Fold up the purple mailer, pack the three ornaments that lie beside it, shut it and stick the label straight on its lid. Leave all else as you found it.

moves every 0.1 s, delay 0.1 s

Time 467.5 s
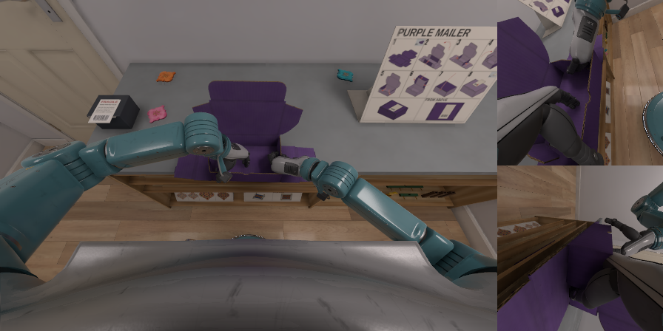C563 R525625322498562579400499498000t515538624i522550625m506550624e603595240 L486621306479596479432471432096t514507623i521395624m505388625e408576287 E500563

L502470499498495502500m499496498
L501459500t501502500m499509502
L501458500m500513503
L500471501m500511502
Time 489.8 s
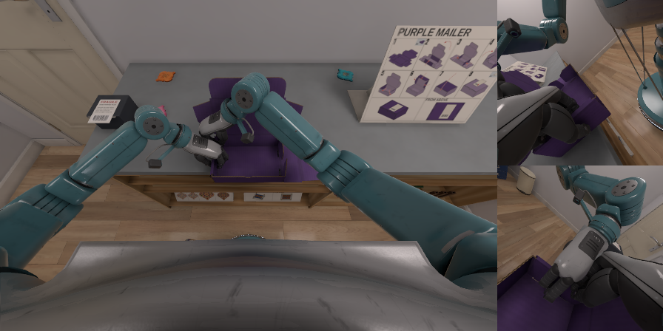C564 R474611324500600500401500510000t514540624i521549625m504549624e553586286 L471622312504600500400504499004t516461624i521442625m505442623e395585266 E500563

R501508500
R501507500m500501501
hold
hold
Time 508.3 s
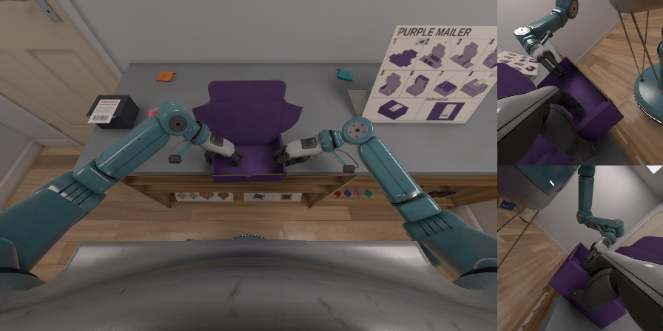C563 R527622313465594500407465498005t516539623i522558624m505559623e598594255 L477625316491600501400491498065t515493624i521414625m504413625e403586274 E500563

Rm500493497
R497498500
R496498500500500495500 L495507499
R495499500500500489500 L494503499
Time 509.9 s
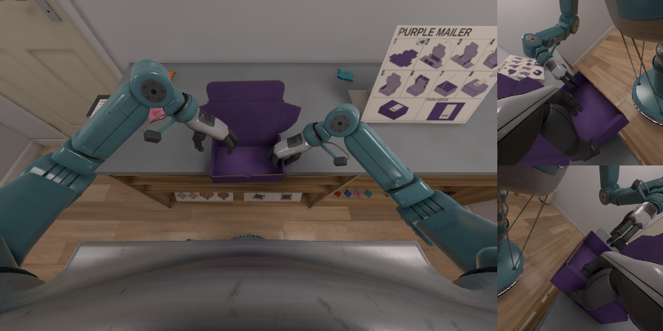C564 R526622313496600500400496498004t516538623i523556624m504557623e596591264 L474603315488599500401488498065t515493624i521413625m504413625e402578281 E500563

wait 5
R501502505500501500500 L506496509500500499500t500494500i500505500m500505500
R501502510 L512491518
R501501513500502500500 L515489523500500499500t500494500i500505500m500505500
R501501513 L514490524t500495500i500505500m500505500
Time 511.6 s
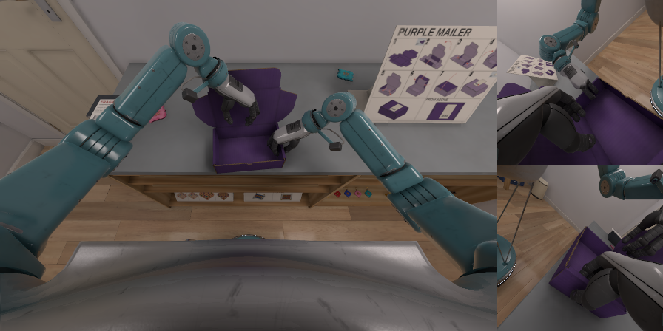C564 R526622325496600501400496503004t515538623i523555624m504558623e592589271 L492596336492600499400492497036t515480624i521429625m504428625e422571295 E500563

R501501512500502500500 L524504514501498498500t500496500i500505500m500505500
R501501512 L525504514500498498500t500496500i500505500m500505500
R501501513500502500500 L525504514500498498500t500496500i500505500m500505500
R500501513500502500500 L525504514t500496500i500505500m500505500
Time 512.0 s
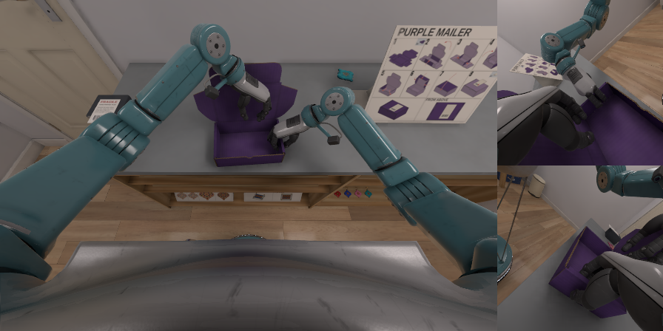C564 R526622331496600500400496506004t515538623i523555624m504558623e590588274 L504598343495600499400495494025t516475624i521436625m504435625e432570298 E500563

R500501513 L524504513501499498500t500496500i500505500m500505500
R500501513500502500500 L525504514501499498500t500496500i500505500m500505500
R500501512 L525504514501498498500t500496500i500505500m500505500
R501501513500502500500 L525504514501498498500t499496500i500506500m500505500e523486504
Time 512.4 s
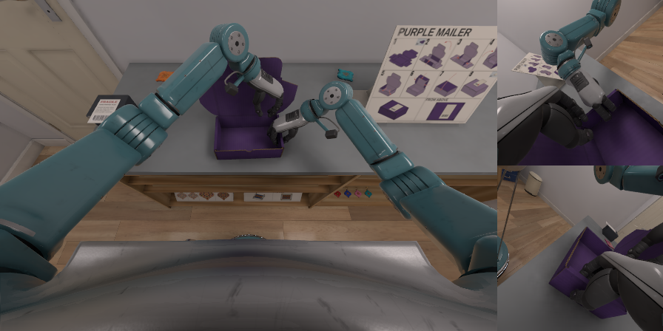C564 R526622336496600500400496508004t515538623i523555624m504558623e588587277 L515600349497600500400497493014t516471624i521442626m504441625e442567300 E500563

R501501513501502500500 L525504514500498498500t499495500i500506500m500505500e523481505
R500501512501502500500t505526488m501491495 L523504513500499498500t500495500i500506500m500505500e524481504
L515502509t500495500m500504500e516488501
R500501503 L506501504501499499500t500495500e505496500
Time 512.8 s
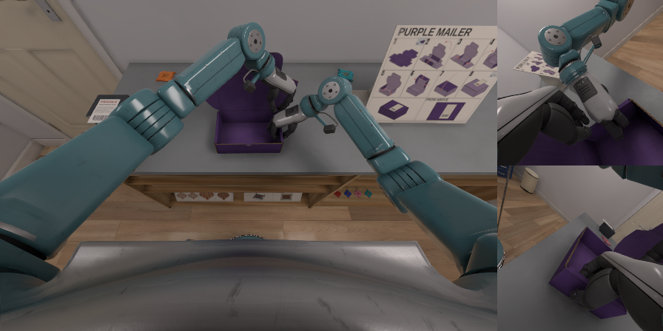C564 R527622341496600501401496511004t516538623i523555624m505558623e586585280 L524601354500600499400500491002t515465624i521448626m504447626e453559301 E500563

Lt500495500
L499500500t500495500
hold
Lt501492497i500506497m500503498
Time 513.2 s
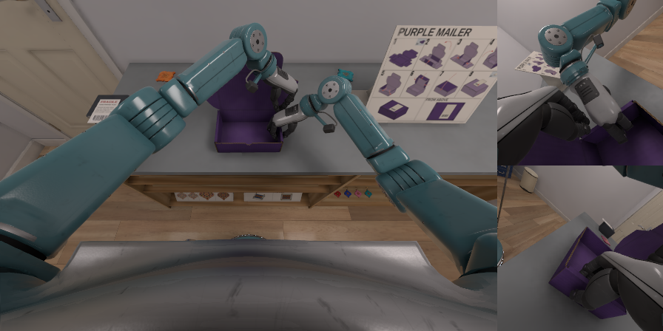C564 R527622341496600501401496511004t516538623i523555624m505558623e586585280 L525601354501600500401501490000t515461625i521449626m504449626e454558302 E500563

Rt505522491i497487494m499492497 Lt502485494i499511495m500505497
Rt505520492i497488495 Lt501489496i499508497m500504498
Rt505519493i497489496m500493497 Lt501497499i499502499m500500501
Rt505518493i498490496 Lt501498499
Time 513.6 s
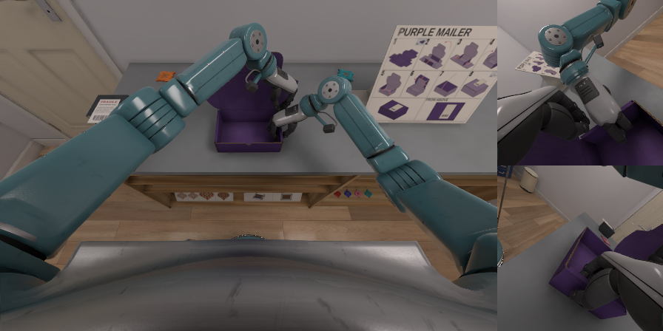C564 R527622341496600501401496511004t516538623i522556624m504558623e586585280 L525601354501600500401501490000t515458624i521450625m504451624e454558302 E500563

Ri498491496 Lt501499499i500502499
Rm500494497 Lm500501499
Rt505517494i499492497
L500502500
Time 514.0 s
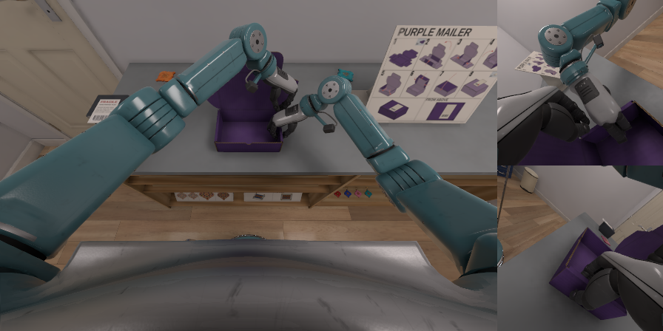C564 R527622341496600501401496511005t516537624i520556624m505558623e586585280 L525601354501600500401501490000t515459624i521449625m504451625e454558302 E500563

L499509500
L498517501e498502500
L499517501t501497500i499503499e498500500
L499513501e499500500
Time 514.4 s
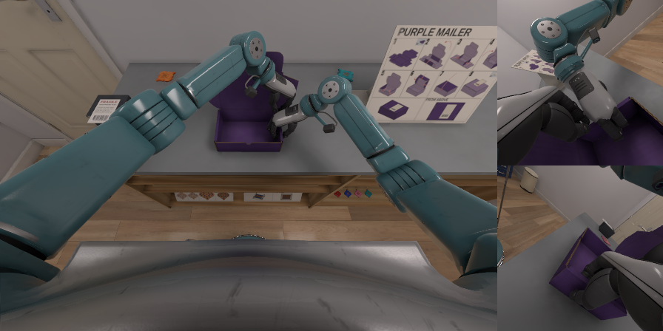C564 R527622341496600501401496511005t516537624i520556624m504558623e586585280 L525605354500600500401500490000t515460624i521449625m504451624e454559301 E500563

L500510500e500501500
L499509500i500503499e499501500
L499508501e499501500
L497508500i500502499e498501500
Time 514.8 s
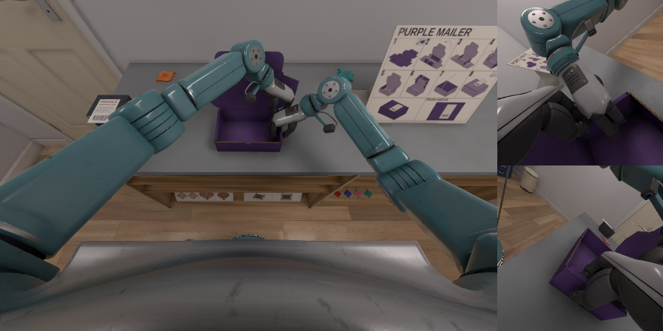C564 R527622341496600501401496511005t516538624i520556624m504558623e586585280 L524610355501600500401501490000t515460624i521450625m504451624e453559301 E500563

L496511500e497502500
Rt504516494 L495513500e498502500
L495514500t500497499
Li500501500
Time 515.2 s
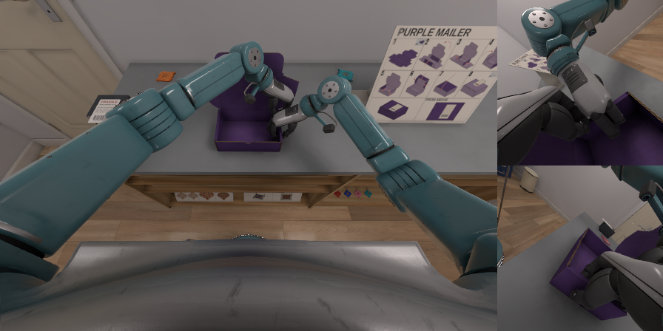C563 R527622341496600501401496511005t515538624i520557625m504559623e586586280 L524610355502600500401502490000t515460624i521450625m504451624e453559302 E500563

hold
hold
Rt504512496i500493497m500494497
Rt502505499i500497499m500498499 Lt501497498
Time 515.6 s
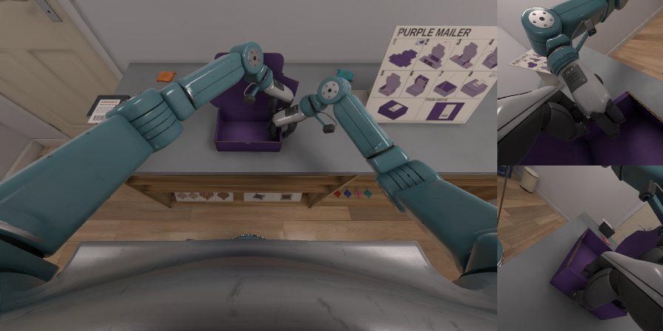C563 R527622341496600501401496511005t515538623i520557625m504559623e586585280 L524610355502600500401502490000t514460624i521451625m504451624e453559302 E500563

Rt500499500i500501500m500501500
Rt500499500m500501500 L495513500
Rt500498500i500502500m500502500 Li501500500
Rt500498500i500502500m500502500 Lt500497499
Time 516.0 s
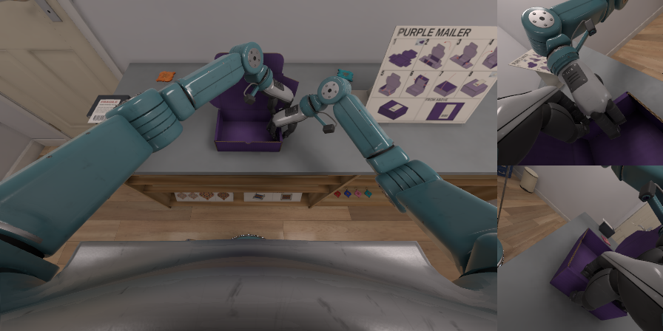C563 R527622341496600501401496511009t515536624i521559625m504560624e586585280 L524610355502600500401502490000t514460623i521451625m504451624e453559302 E500563

Rt500494500i500505500m500505500
Rt500487500i500511500m500512501 Lm500498501
Rt501485500i500514500m500514501
Rm500510501 Li499501499
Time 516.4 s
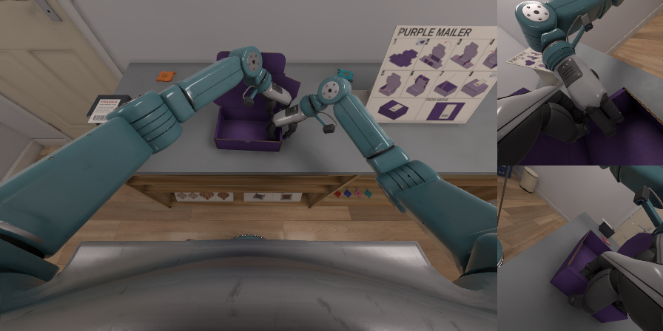C563 R527622341496600501401496511026t515527624i521567625m504569624e586585280 L523613355501600500401501490000t514460623i522450625m504453624e452559302 E500563

Rm500503501
hold
hold
Le499497501
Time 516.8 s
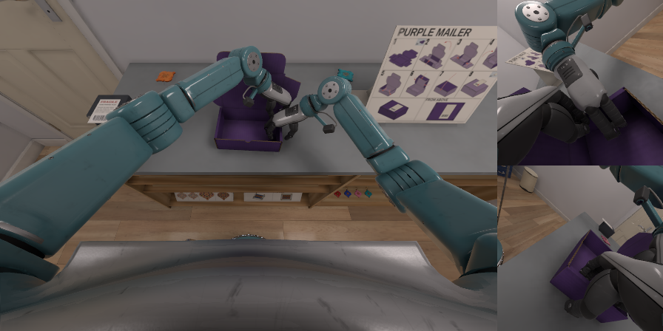C564 R527622341496600501401496511041t515519624i521575625m504575625e586585280 L523613355501600501401501490000t514460623i521450625m504452624e452559302 E500563

Ri500500501 Li500502500
L499504500
Lt500497500
R500501501 Li499502499e500497501
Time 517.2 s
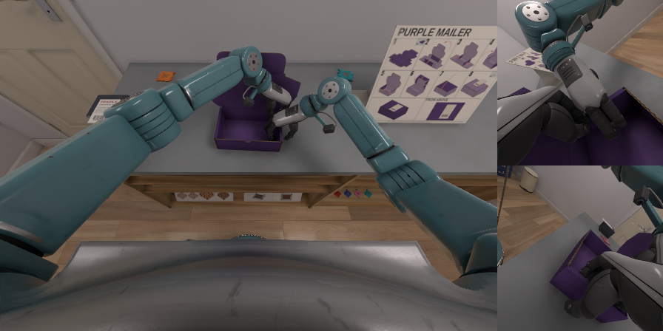C563 R527622341496600501401496511041t515519624i521575626m504575625e586585280 L523613355501600501401501490000t514460623i522450625m504452624e452559302 E500563

L499505500
Lt500496499
R500501500 Le500497501
hold
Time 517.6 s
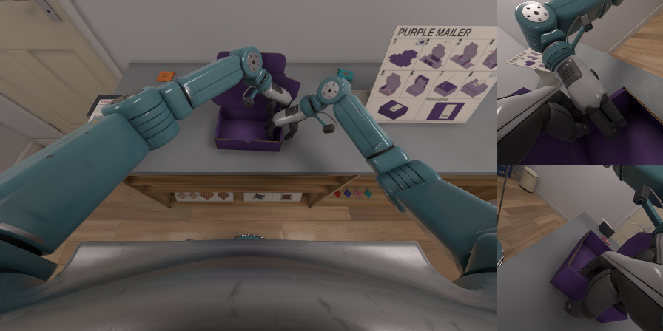C563 R527622341496600501401496511041t515519624i521575626m504575625e586585280 L523613355501600501401501490000t514460624i521450625m504453623e452558302 E500563

hold
hold
L498500500t500498500i500501500m500497502
L497494500t500507500i500491501m500488502
L499485500t500518501i501480501m500483502e494490504
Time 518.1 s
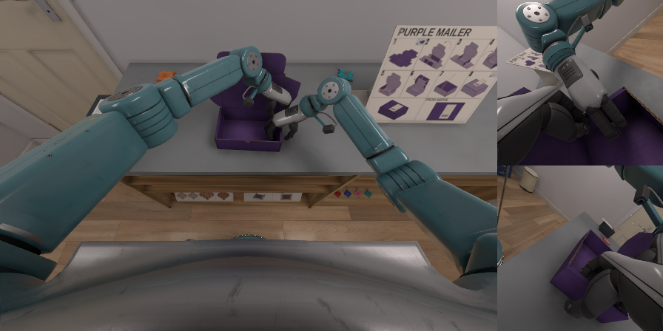C563 R527622341496600501401496511041t515519624i521575626m504575625e586586280 L523613355501600501401501490000t514460624i521449625m504451624e451556303 E500563

L500477499t500521500i501479500m500482500e492486505
L494476499i500483499m500483500
L485479499
L470488497
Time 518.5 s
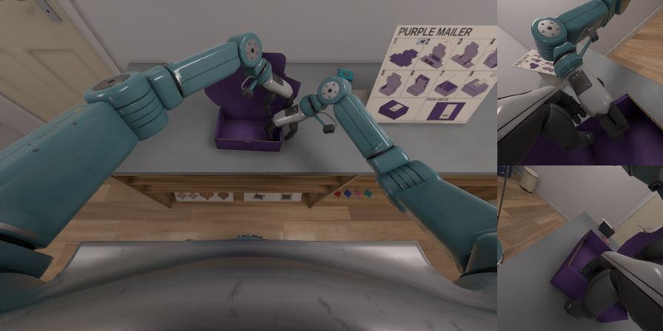C564 R527622341496600501401496511041t515519624i521575626m504575625e586585280 L522605354501600501401501490034t514479625i522429626m504431625e447552305 E500563

L457496496t501501500
L449501496
R500500500 L448501496500499500500e452502493
L449501495e454500490
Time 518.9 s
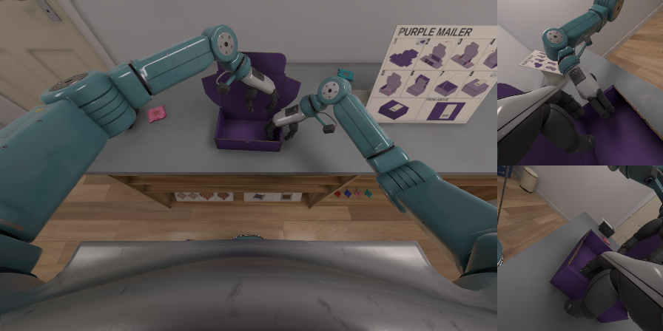C564 R527622341496600501401496511041t515519624i521575626m504575625e586585280 L508601353501600501401501489041t514481624i521425625m504425626e430553304 E500563

L449501495e458500488
L449501495
L449501496
L449501496
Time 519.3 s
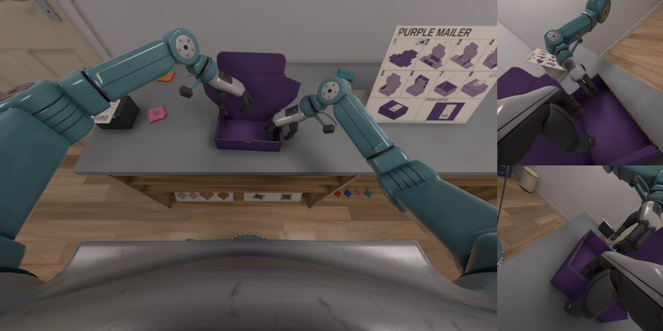C564 R527622341496600501401496511041t515519624i521575626m504575625e586586280 L484602351501600501401501489041t515481624i521425625m504425626e411553299 E500563

L452501496
L470501497
L489501499
hold
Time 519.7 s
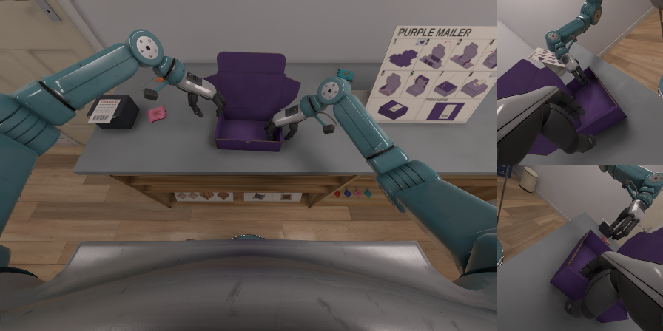C564 R527622341496600501401496511041t515519624i521575626m504575625e586586280 L466602350501600501401501489041t515481624i521425625m504425626e399554293 E500563

hold
hold
R499489501500499499500
R499478501500497500500
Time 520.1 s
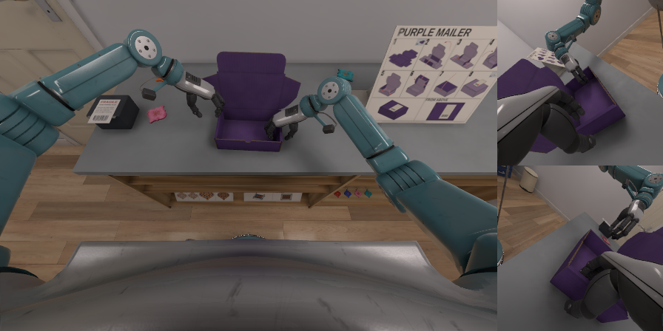C564 R527622341496600501401496511041t515519624i521575626m504575625e586586280 L465603350501600501401501489041t515481624i521425625m504425626e399554293 E500563

R498472502500497500500
R500473502500498500500
R505475504499502499500
R512478507499507498500
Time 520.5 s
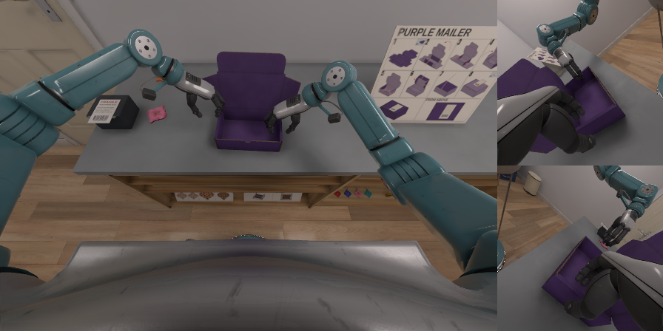C564 R526612342496600501400496507041t515519624i521575626m504575625e586582283 L465603350500600501401501489041t515481624i521425625m504425626e399554293 E500563

R515479510500511498500
R516482509500512498500
R510489505500508499500
R504496502
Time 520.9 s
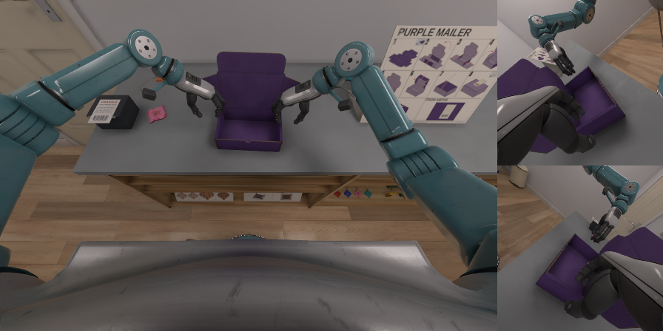C564 R531604345499600501402499519041t515519624i521575626m504575625e589578285 L465603350500600501401501489041t515481624i521425625m504425626e399554293 E500563

hold
hold
hold
R505499496502502503500 L488502504500492500500t500505500i500495500m500494500
R511497491504503506500 L476504508500484500500t500511500i500489500m500489500
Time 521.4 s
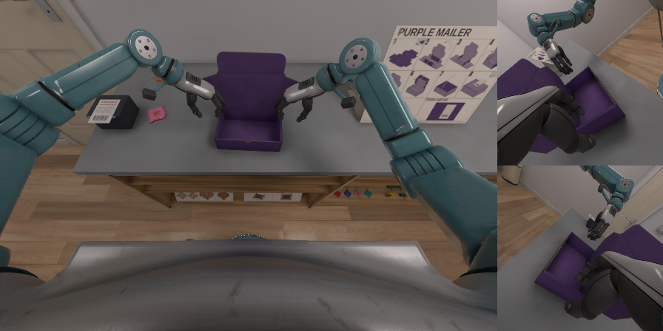C564 R533602346500600501403499523041t515519624i521575626m504575625e590578285 L465603350500600501401501489041t515481624i521425625m504425626e399554293 E500563

R514496489505504508500 L470505509499481500500t500516500i500484500m500484500e481496488
R513496489505505509500 L471505510500481500500t500518500i500483500m500483500
R513498490504505509500 L471505511500481500500t500518500i500486501m500483500
R512497490504505508500 L471505510500481500500
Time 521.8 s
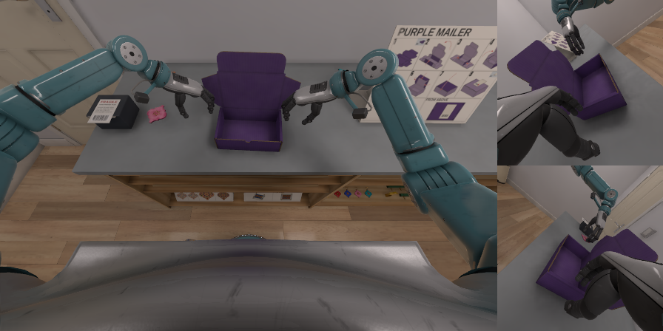C564 R538601342489599508405488529041t515519624i521575626m504575625e597582276 L455604353500600500407500464073t515497625i521409625m504409626e392553288 E500563

R512497491505506508500 L472505509500481500500i500495499
R511498491505507507500 L473505509500481500500
R510498492504508506500 L475504509500481500500
R509498492503508506500 L477504509500481500500
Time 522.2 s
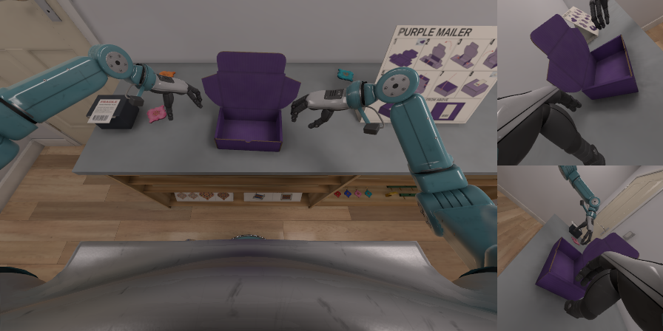C564 R542600339480597515409476534041t515519624i521575626m504575625e603585265 L444606357500600500418500443094t515509624i521400626m504398626e386552283 E500563

R508499493503508506500 L479504508500481500500
R508499494503509505500 L481504507500481500500
R507499494503510505500 L482503506500481500500
R506499494503510504500 L482503506500481500500e495496495
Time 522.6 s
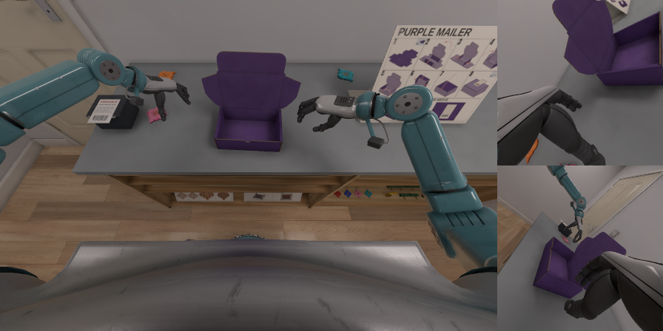C564 R546598336474594524417466545041t515519624i521575626m504575625e606588256 L434608361501600500440500420094t515509624i521402627m504398626e383552280 E500563

R506499494502509504500e499508479 L483503506500481501500e496496497
R506499494502509504500 L484503506501481501500
R506499495502510504500 L485503505500481500500
R505498495503510504500 L484502505500481500500
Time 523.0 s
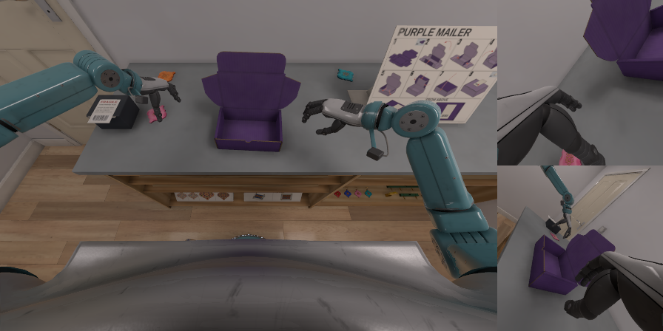C564 R548598333472591531427459554041t515519624i521575626m504575625e606591247 L426609364500600500464500407094t515509624i521402627m504398626e382551279 E500563

R505498495503510504500 L484502505500481500500
R505499495502510504500 L485503506500481500500
R505499495502510504500 L485503506500481500500
R505499495502510503500 L485503506500481500500
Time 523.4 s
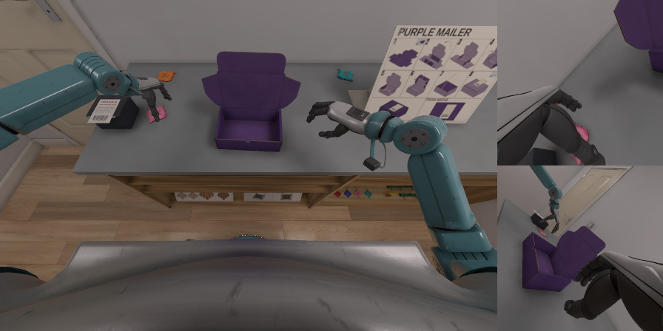C564 R550597332472588538438453563041t515519624i521575626m504575625e605594238 L420610366501600500491500400094t515509624i521402627m504398626e382552278 E500563

R505499495502510503500 L485503505500481500500
R505499495502510504500 L485503505500481501500
R505499495502510504500 L485503505500481501500
R505500495502510503500 L485503505500482500500e505500506
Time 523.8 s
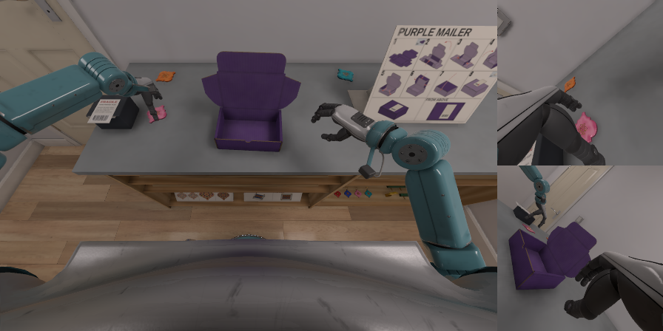C564 R553596330473585545451448569041t515519624i521575626m504575625e600597231 L413611368501600500519500402094t515509624i521402627m504398626e383553280 E500563

R504499496503510503500 L485503505500481500500e506499507
R504499496503509504500 L486502505500482500500
R503499497501506502500 L492501504500489500500
hold
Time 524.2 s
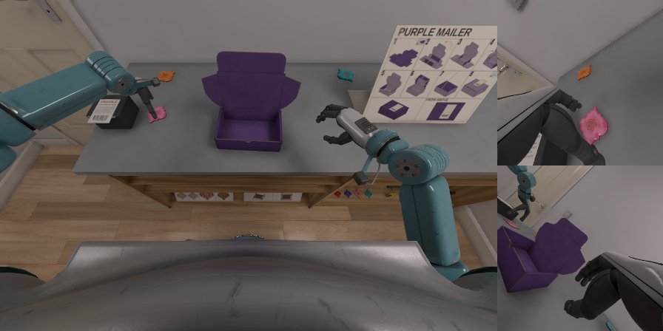C564 R555596328475582552464443574041t515519624i521575626m504575625e594601224 L407613370501600500545500411094t515509624i521402627m504398626e386554282 E500563

hold
R500501500500500500500 L500500500
hold
hold
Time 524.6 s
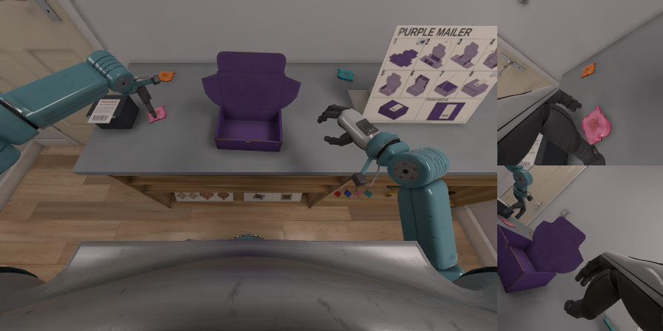C564 R555596328476582552466443574041t515519624i521575626m504575625e592601223 L406613371501600500548500412094t515509624i521402627m504398626e386554283 E500563

L494515508t500498501m500499500
L490529515t500493502i500497500m500501500
L492530513t500498501i500496499
L496521506t500497501m500501500
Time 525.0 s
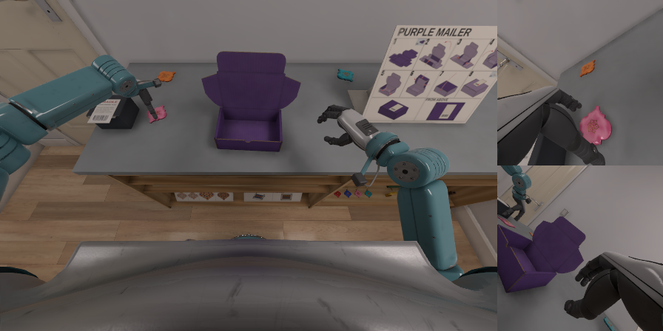C563 R555596328476582552466443574041t515519624i521575626m504575625e592601223 L405617373501600500548500412093t515508624i521402627m504398626e389556285 E500563

L498514502t500490502i500505501m500503500
L499513500t501481502i499512502m500506500
Lt501482502i499511502m500506500
L500503500t500511497i500494498m500498499
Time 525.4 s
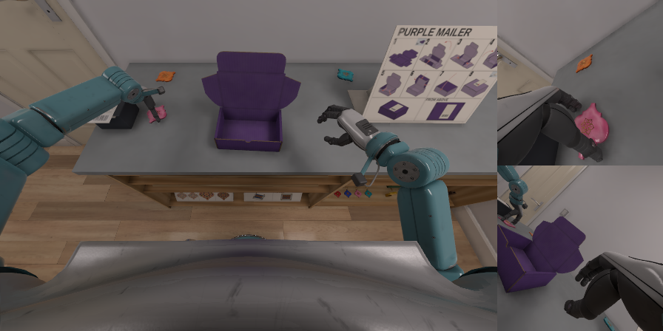C564 R555596328476582552466443574041t515519624i521575626m504575625e592601223 L403626375501600500548500412078t515496627i521405627m504401626e392560286 E500563

Lt500519497i501490498m500496500
Lt499521496i501491498
Lt500511497i500497499m500497500
Lt500497500i500505500m500505500
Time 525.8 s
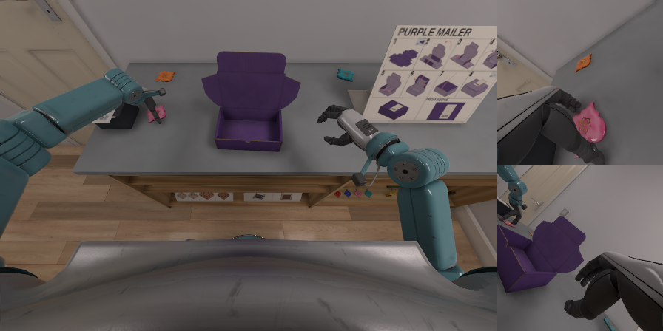C564 R555596328476582552466443574041t515519624i521575626m504575625e592601223 L403626375501600500548500412093t515508624i521399626m504401625e392560286 E500563

Lt500492501m500505500
Lt500491501i500505500
Lt500494500i500504500m500505500
Lt500495500i500504500m500505500
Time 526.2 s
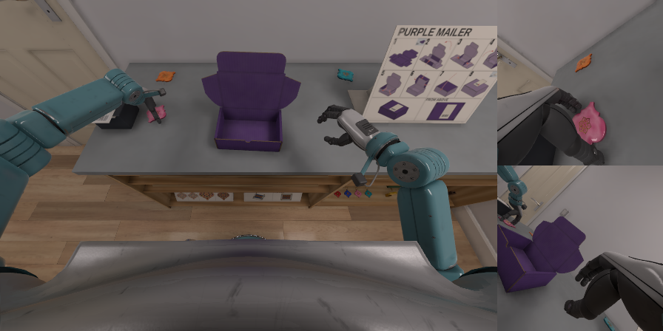C564 R555596328476582552466443574041t515519624i521575626m504575625e592601223 L403626375500600500548500412083t515503624i521405626m504404625e392560286 E500563

Lt500495500i500504500m500505500
Lt500494500i500504500m500505500
Lt500495500i500504500m500505500
Lt500495500i500505500m500505500
Lt500495500i500505500m500505500
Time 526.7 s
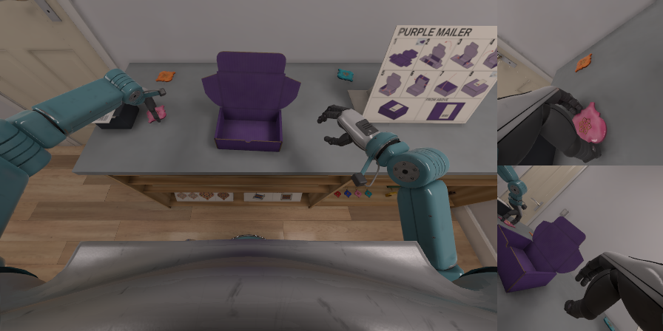C564 R555596328476582552466443574041t515519624i521575626m504575625e592601223 L403626375501600500548500412071t515495624i521410625m504409625e392560286 E500563

Lt500495500i500500499m500505500
Lt500499500i500501500m500500501
Lt500496500i500503500m500501500
Lt500494500i500504500
Li500504500m500502500
Lt500494500i500504500m500503500
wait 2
L500501487500507500500t500494500
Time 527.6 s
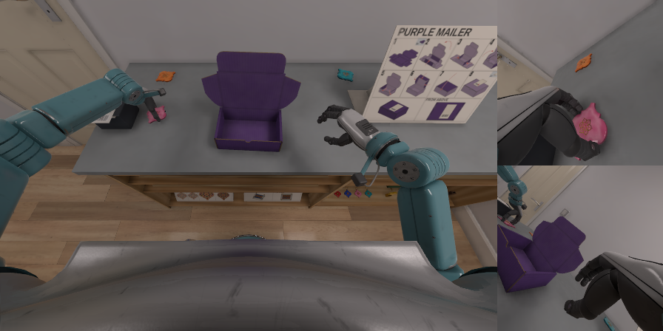C564 R555596328476582552466443574041t515519624i521575626m504575625e592601223 L403626375501600500548500412066t515493624i521413625m504412625e392560286 E500563

L501501474500514500500
L500501467500517500500
L500501467500518500500e473490473
L500501468499518500500
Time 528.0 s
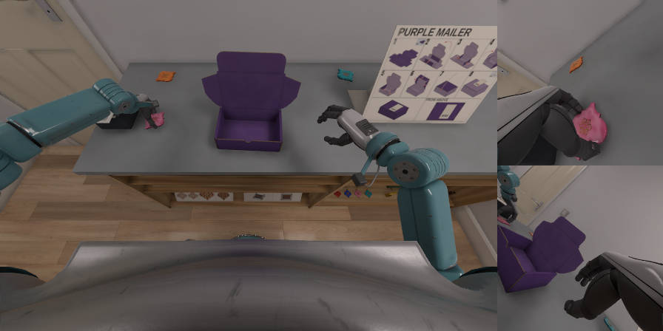C564 R555596328476582552466443574041t515519624i521575626m504575625e592601223 L403626365500600501530501405066t515493624i521413625m504412625e384559278 E500563

L500501467499517500500
L501501467500517500500
L501501468500518499500
L500501468499518499500
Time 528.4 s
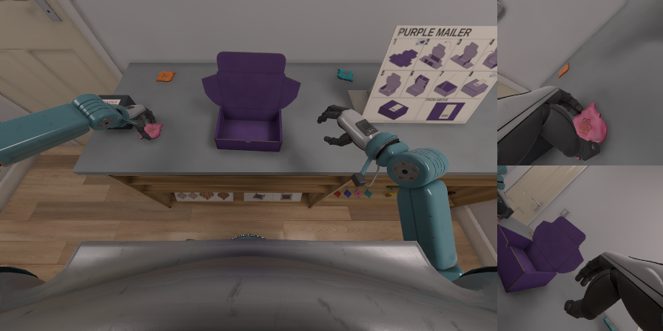C564 R555596328476582552466443574041t515519624i521575626m504575625e592601223 L404627352500600501505501400066t515493624i521413625m504412625e375555267 E500563

L500501468499517500500
L501502467500517500500
L501502470500516500500
L500501481499510500500
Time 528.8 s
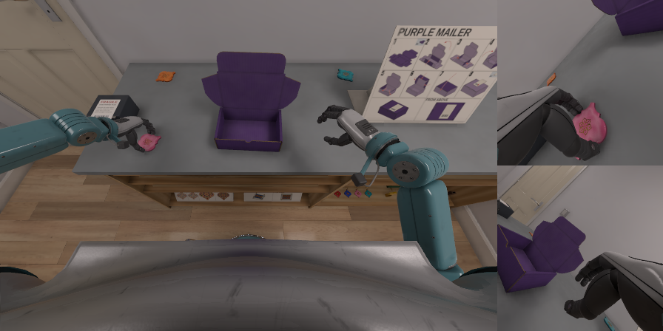C564 R555596328476582552466443574041t515519624i521575626m504575625e592601223 L404627338500600501480501402066t515493624i521413625m504412625e369550257 E500563

L499502493499504499500
hold
hold
L500501487t500496500m500502500
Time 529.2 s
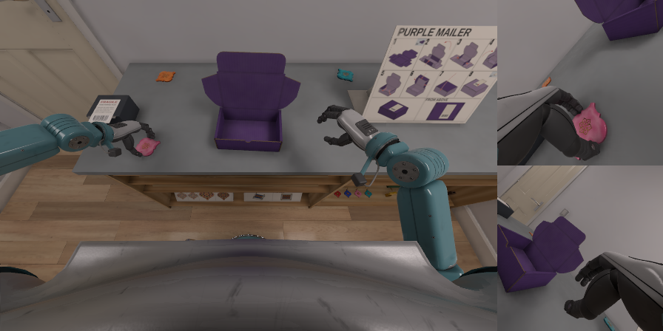C564 R555596328476582552466443574041t515519624i521575626m504575625e592601223 L404627335501600501474501404066t515493624i521413625m504412625e367548253 E500563

L500501473t500499500i500501500m500501500
L499501466t500501500i500499500m500499500
L499501468t500501500i500499500m500499500
L499501471t500502500i500498500m500498500
